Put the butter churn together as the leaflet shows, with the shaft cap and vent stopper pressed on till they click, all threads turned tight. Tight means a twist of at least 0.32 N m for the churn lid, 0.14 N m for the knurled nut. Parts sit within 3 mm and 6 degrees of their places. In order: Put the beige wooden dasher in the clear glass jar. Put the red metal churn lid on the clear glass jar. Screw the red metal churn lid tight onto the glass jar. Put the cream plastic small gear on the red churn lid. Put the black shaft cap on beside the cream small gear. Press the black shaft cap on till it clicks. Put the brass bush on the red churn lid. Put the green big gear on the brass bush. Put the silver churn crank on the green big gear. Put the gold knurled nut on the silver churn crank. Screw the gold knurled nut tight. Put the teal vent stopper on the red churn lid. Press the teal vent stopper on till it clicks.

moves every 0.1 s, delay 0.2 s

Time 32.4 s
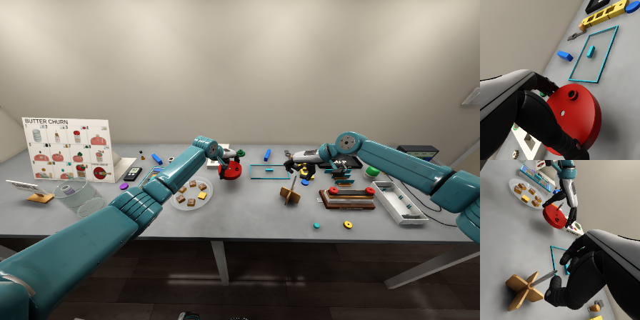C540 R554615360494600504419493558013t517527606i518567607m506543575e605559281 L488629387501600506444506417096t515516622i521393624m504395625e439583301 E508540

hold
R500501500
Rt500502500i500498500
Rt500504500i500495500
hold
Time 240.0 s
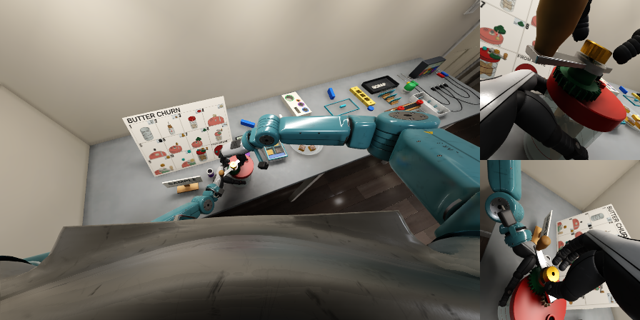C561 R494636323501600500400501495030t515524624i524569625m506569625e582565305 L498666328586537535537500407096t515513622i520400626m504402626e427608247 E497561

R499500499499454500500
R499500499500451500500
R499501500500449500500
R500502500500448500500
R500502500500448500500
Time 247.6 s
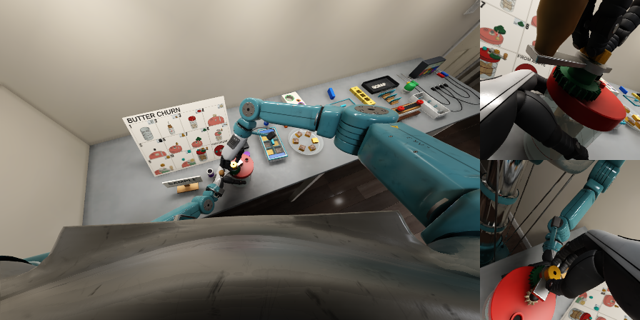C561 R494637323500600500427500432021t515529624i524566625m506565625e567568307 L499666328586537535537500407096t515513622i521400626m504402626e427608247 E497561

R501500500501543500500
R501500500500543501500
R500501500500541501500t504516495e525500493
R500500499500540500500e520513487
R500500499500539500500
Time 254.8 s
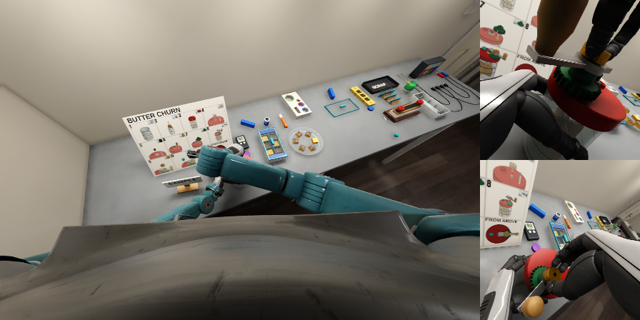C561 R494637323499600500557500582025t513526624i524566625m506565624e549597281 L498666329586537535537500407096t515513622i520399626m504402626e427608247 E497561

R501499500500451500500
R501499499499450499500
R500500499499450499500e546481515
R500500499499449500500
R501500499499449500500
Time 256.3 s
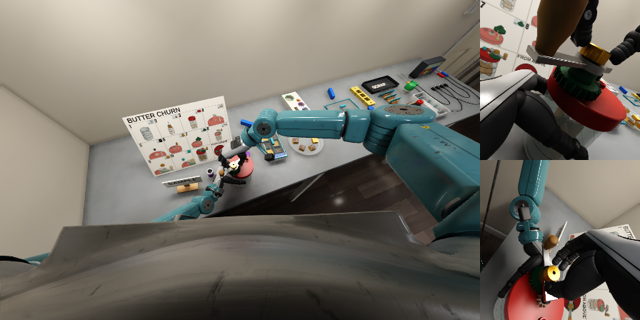C561 R494637323501600501403501475030t515524624i524569625m506569625e577567306 L498666328586537535537500407096t515513622i521399626m504402626e427608247 E497561

R499500499500469501500
R500500500500488500500
R501500500
hold
Rt500502500i500498500m500498500
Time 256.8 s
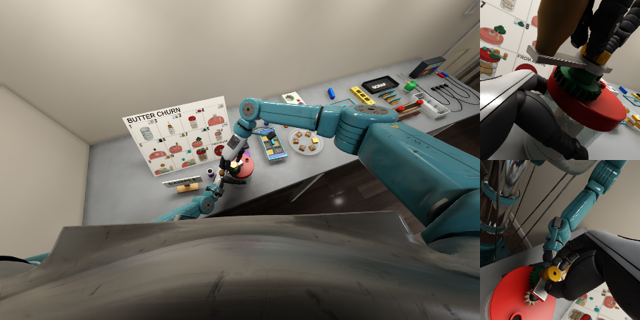C561 R494637323500600499428500430030t515524624i524569625m506569625e566568307 L498666328586537535537500407096t515513622i521399626m504402626e427608247 E497561

R500501501501499500500t500505500i500495500m500495500
R501501501501498500500i500495500
R501501500500499500500t500504500i500498500m500495500
Rt501501500i500498500m500499500
Rt501507498i499495498m500496498
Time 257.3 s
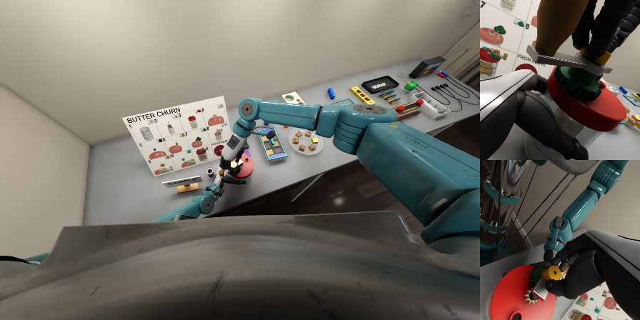C561 R494637323500600500430500429023t515528624i524566626m506566626e565568307 L498666328586537535537500407096t515513622i521399626m504402626e427608247 E497561

R501500501500503500500t502514496i499492498m500494497
R501501501500520500500t502516495i499491497m499492497
R501501500500538500500e535498495
R501500500500545500500i498490497
R501500500500544500500t502515496
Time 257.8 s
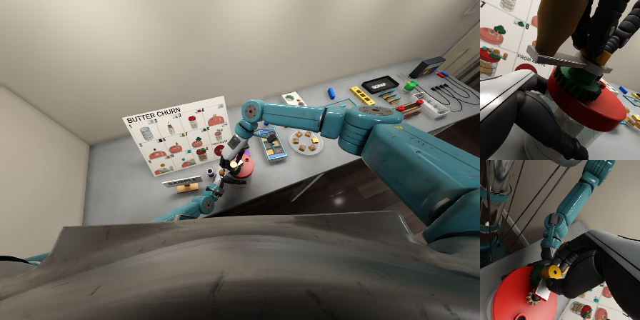C561 R494638323501600500412501452020t514530624i525566625m506564625e573568306 L499666328586537535537500407096t515513622i521399626m504402626e427608247 E497561

R500500500500541500500e524499494
R500500500500539501500
R500500500500538501500
R499500500500541500500
R499500501501546500500
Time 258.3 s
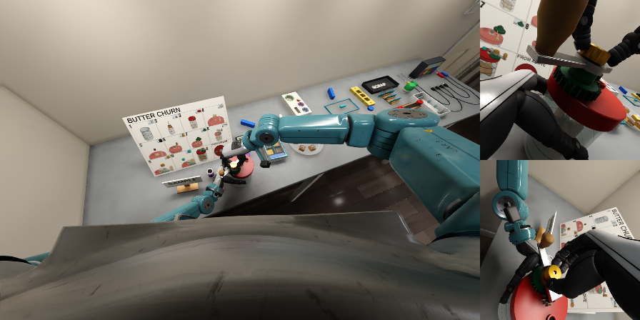C561 R494637323501600499403501524019t514530624i524565625m506564625e585569302 L498666328586537535537500407096t515513622i520399626m504402626e427608247 E497561

R499500501501550501500
R499500501501551501500
R500500502501551500500
R500500502501550499500
R500500502501550499500e456521487
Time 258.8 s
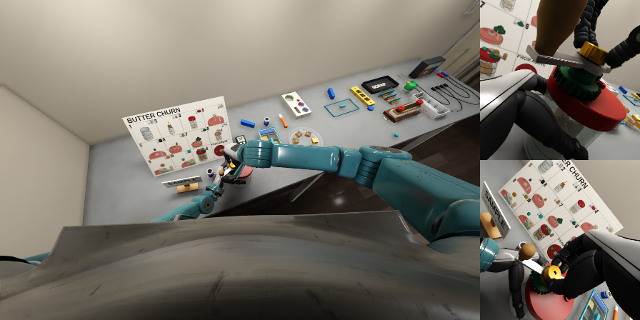C561 R494637323499600499458501591019t514529624i524565625m505563625e578588291 L498666329586537535537500407096t515513622i520399626m504402626e427608248 E497561

R500500502500550499500
R500500502500550499500
R500500501501549499500t503514496i499493499m501496499
R500500500501534499500t502506499i500497500m500498500e466502493 Lt498484503i500513503
R500500500500515499500t501500500i500501500m500501500
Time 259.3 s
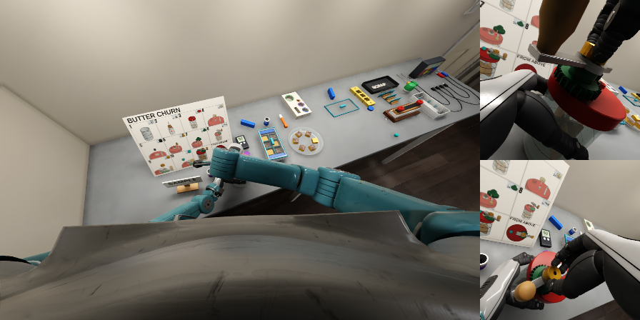C561 R494637323499600500547501589020t513528624i524564625m506563625e553597282 L498666329586537534537500407096t515513622i520399626m504402626e427608248 E497561

R501499502t501499500i500502500
R501498502500499500500t501499500i500503500m500502500
R499498501500482500500t501500500i500503500m500503500
R499499501500460499500t501500500i500503500m500504500
R500499500500449499500e550490515
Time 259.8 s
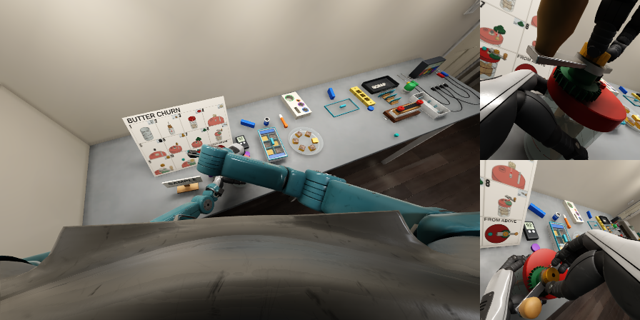C561 R494637323499600500550500587027t513524625i524567625m506565625e553596283 L498666329586537535537500407096t514513622i521398625m504402626e427608248 E497561

R501499500500446500500t500500499i500501500
R500499499499446500500
R499499499499446500500e544473517
R499499499499446500500
R500500499499447500500m500501500
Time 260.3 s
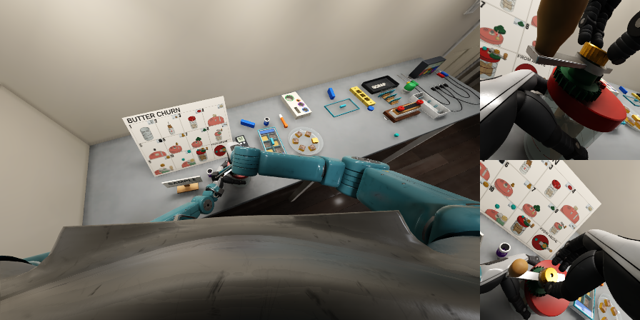C561 R494636323501600500458500591029t514524624i524568625m506568625e577587291 L498666328586537535537500407096t515513622i521398625m504402626e427608247 E497561

R500500499499449500500t501500500i500501500m500502500
R500500500499453501500
R500500501499456501500m501501500
R500500501499459501500
R499499502500462501500
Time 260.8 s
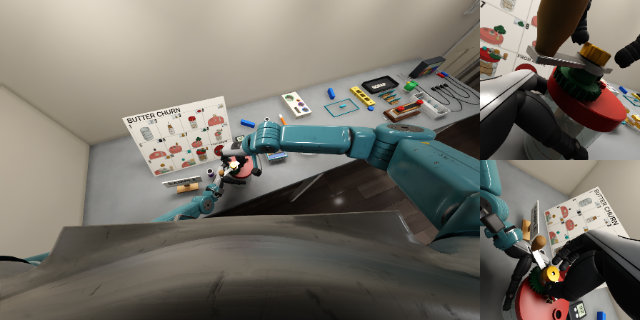C561 R494637322501600500403501523030t515524624i524569625m506569625e585570302 L498666328586537535537500407096t515513622i521398626m504403626e427608247 E497561

R499500502500461500500
R499501500499457500500
R499501499499453501500
R499501499500450501500
R499500499500456500500
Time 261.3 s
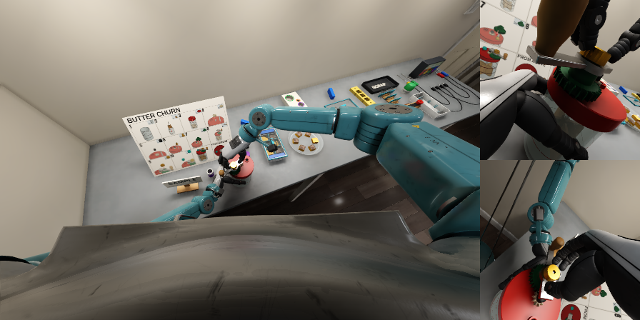C561 R494637323500600500414500449030t515524624i524569625m507569625e572567306 L498666328586537535537500407096t515513622i521398626m504403626e427608247 E497561

R500500500500475500500
hold
R501500500
hold
Rt500504500i500495500m500496500
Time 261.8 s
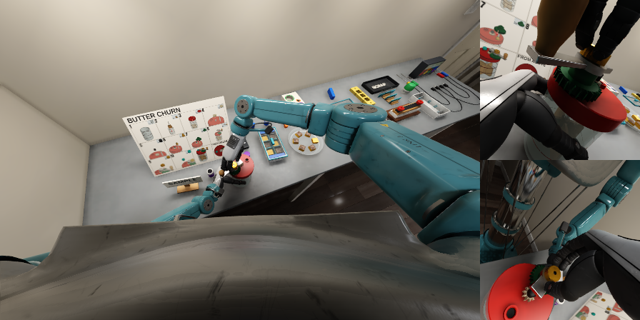C561 R494637323500600500442499419030t515524624i524569625m507569625e561567308 L498666328586537535537500407096t515513622i521398626m504403626e427608247 E497561

R500502500500499500500
Ri500495500m500496500 Lt500484503i500515503m500509500
Rt500503501i499500500m500501501
R500501500t500503500m500502500
Rt501506499i499495499m500496499
R500501500500508500500t501516495i499488497m499490497e508497501
R500500500500527499500t501516495m499490497
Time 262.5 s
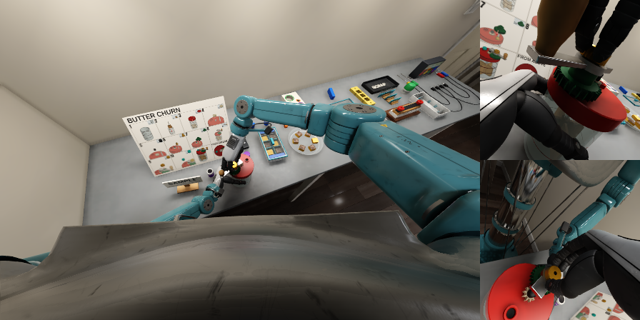C561 R494637322500600500442500418024t515528625i524567626m507568625e560568307 L498666328586537535537500407096t515513622i521400626m504403626e427608247 E497561

R501500501501542499500m499493497
R501500501501548500500t503518494i498489497m500492497
R500500501500548501500t503520492i497488496m500491496e537494495
R500500500500544501500t504523491i497486495m500489495e529498493
R500500500500541501500t504524491i497485495e523517484
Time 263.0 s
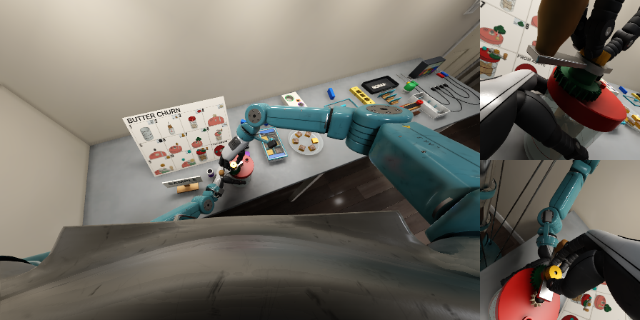C561 R494638323501600500406501467019t514530624i525564625m506565625e578566306 L498667329586537535537500407096t515513622i521400626m504402626e427608248 E497561

R499500500500542500500e517535474
R500500500500544500500i498486495
R500500501501546500500
R500500502501548500500
R500499502501549500500
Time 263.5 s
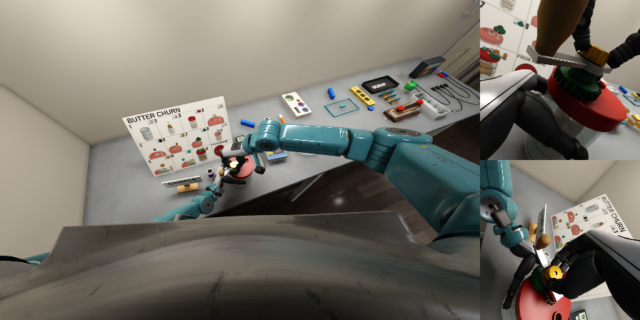C561 R494638322500600499410501544019t514530624i525564625m506564624e585580294 L498666328586537535537500407096t515513622i521400626m504402626e427608247 E497561

R500499502501549500500
R500499502501543500500
R500499502501534500500
R500500501501529500500e475510494
R500500501500527499500e476504499
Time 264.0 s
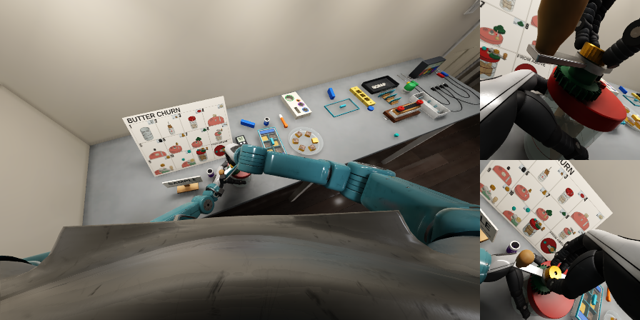C561 R494638322500600499472500596019t514530624i525563625m506564624e572595284 L499666329586537535537500407096t515513622i521400626m504402626e427608248 E497561

R500499501500527499500
R501499502500527499500t508525490i497488496m499490496
R501500501500527500500
R501500500501526500500
R501500500501519499500t512525491
